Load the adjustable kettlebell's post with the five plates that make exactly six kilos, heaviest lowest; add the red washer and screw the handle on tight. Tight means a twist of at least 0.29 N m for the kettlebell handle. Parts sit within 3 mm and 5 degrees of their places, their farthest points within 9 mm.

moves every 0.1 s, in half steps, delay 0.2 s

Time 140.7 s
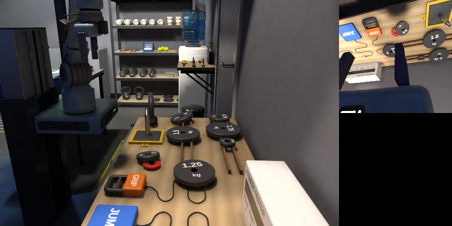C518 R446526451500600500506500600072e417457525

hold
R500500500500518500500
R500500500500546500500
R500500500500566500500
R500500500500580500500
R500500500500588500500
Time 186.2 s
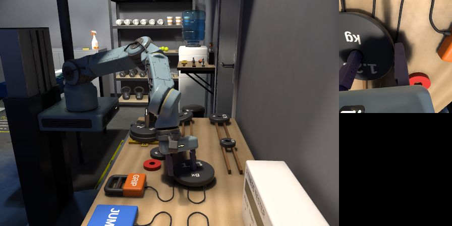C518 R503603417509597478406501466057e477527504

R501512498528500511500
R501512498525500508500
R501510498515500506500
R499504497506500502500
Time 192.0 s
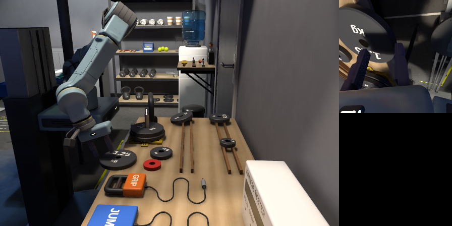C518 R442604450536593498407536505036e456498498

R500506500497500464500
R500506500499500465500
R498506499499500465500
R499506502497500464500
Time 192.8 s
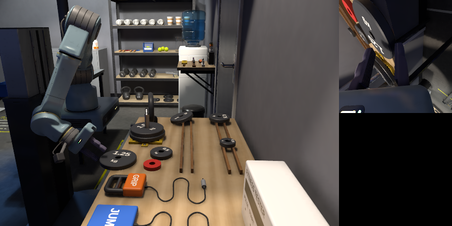C518 R442607450579561495439579504033e429503477

R497506501497500464500
R497508501498500463500
R500508500498500463500
R500508500497500464500
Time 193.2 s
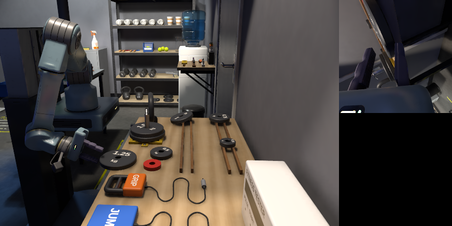C518 R442608450593537494463593502033e415512468

R497508501499500465500
R498506499499500470500
R498504499498500478500
R500502500498500488500
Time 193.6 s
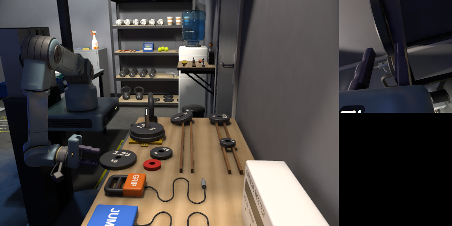C518 R442610450599511494489599501033e400524462

R500500500
hold
hold
R515500500
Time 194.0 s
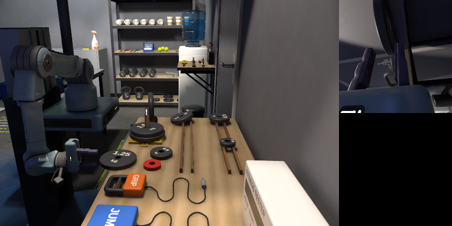C518 R442610450600500494500600500033e394529461

R533500498500498500500
R546500497
R546498497502500501488
R540494496
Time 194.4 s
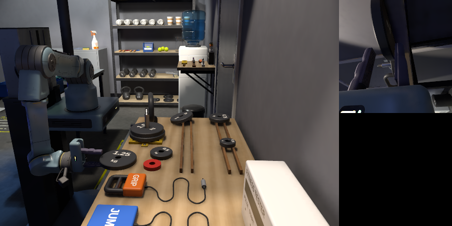C518 R446610450600500494500600500033e397529461

R527490498500500500500
R513492499
hold
R500500500
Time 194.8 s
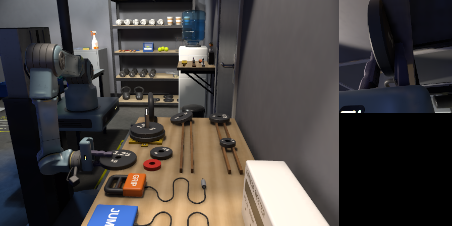C518 R454609449600500495500600500021e404528461

R498500499500500500479
hold
hold
R500500500
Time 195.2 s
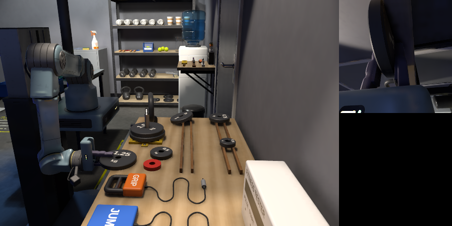C518 R454609449600500495500600500016e405528461

hold
hold
hold
hold
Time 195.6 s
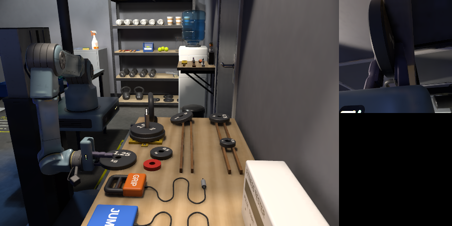C518 R454609449600500495500600500016e405528461

R500480500
R503456503
R515424512
R525408525
R537410536e516420536
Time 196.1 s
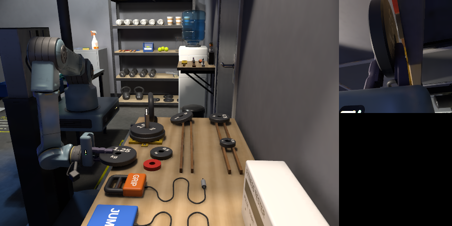C518 R454603450600502494498600501016e406523463

R546420546
R555426552
R554432554
R543444543
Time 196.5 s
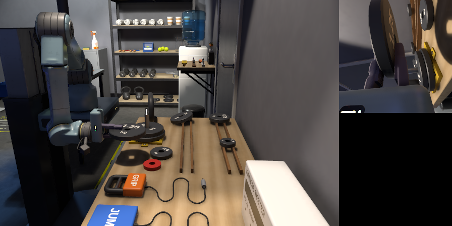C518 R463585458600502494498600501016e411505471

R531458530
R516474515
hold
R498494499
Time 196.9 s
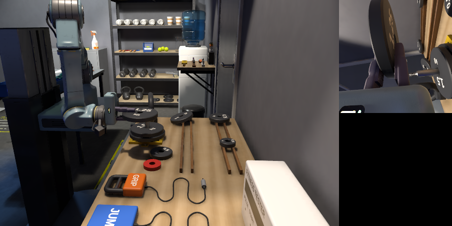C518 R472575467600502495498600501016e418494480

hold
R500496500500500496500 B500501500
R500496500 B500509500
B500524500
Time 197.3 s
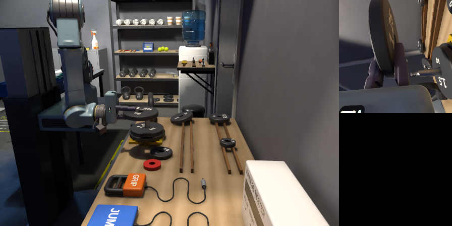C518 R472575467600502495498600501016e419493481

B500539500
B500548500
R499494502498500495500 B500551500
B500546501
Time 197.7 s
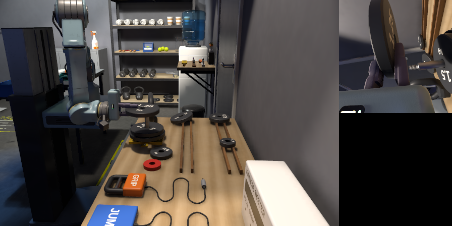C518 R473575479600501495499600501016e419493490

B500536501
B500522500
hold
hold
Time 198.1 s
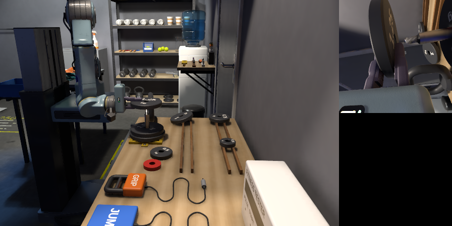C518 R474575498600501495499600500016e420493509

hold
hold
hold
R500496500
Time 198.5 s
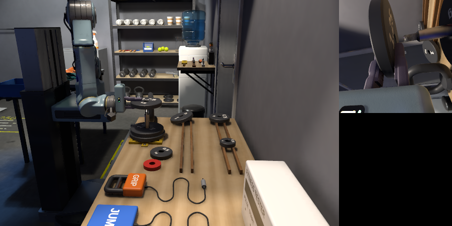C518 R474575498600501495499600500016e420494511

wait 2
R499508502
R499522502
R500528500
R500526500501502498500
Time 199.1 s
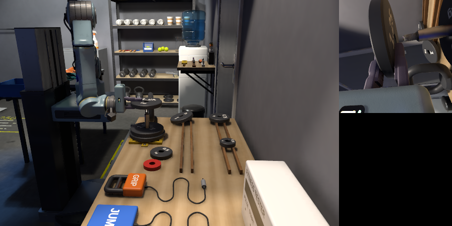C518 R474576498600500495500600500016e420495510

R499528502500502500500
R499532502499500502500
R500538500500500504500
R499544502500500506500
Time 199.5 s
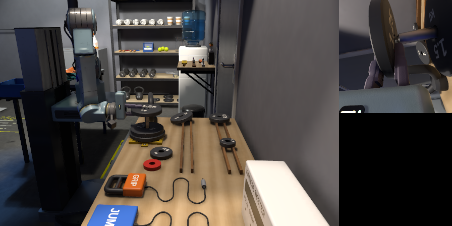C518 R474583498600502494498600500016e421501507

R499534502500498504500
R499522502501498503500
hold
R499498502499500497500
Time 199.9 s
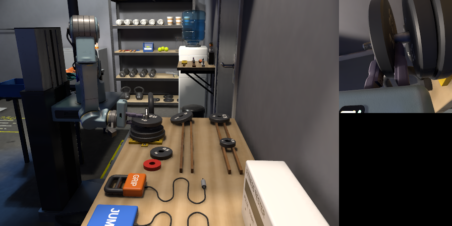C518 R474593498600508494493600501016e424507504

hold
hold
R499498502500500500510
hold
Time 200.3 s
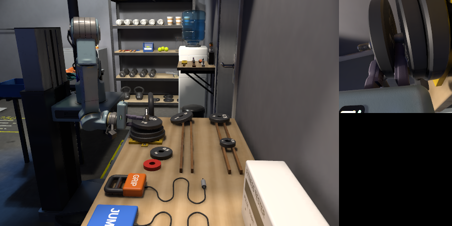C518 R474594498599509494491600500016e425508503

hold
hold
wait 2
R480498503
R458498503
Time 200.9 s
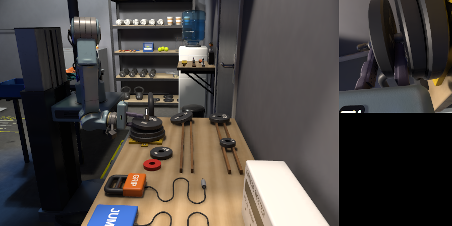C518 R474594498599509494491600501026e425508504

R445498504
R442496505498498499500
R454482503491492501500
R474464500481488503500
